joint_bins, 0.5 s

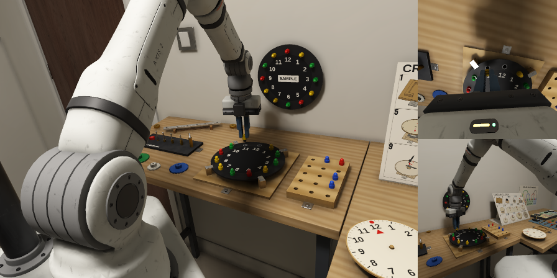R joints -41 46 88 0 45 -5, 518 396 72, 0 0 -100, 72 -70 0, 9. Torso joints 558. Base. Camera 84 -344 475, 35 83 -43, 89 -44 -13

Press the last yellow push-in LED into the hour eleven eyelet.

128 137 128 128 119 128 0 128 128 128 128
